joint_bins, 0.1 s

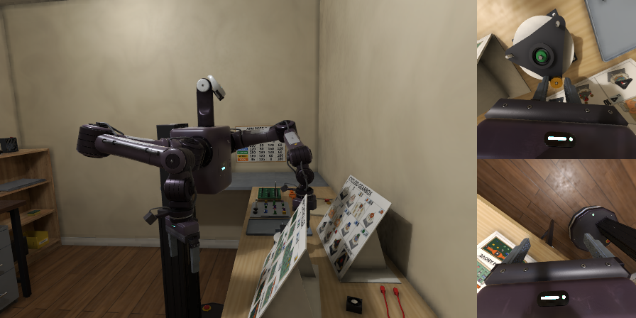R joints 70 137 -78 138 -78 8 -143, 161 -466 145, 0 0 -100, -84 55 0, 110. L joints 101 4 -109 84 -72 13 147, 468 -37 100, 0 0 -100, 40 91 0, 31. Torso joints 690. Base. Camera 536 -1143 545, -28 95 -15, 96 28 -3

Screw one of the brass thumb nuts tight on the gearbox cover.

128 128 128 128 128 128 128 255 127 128 129 128 127 127 133 0 128 128 128 128
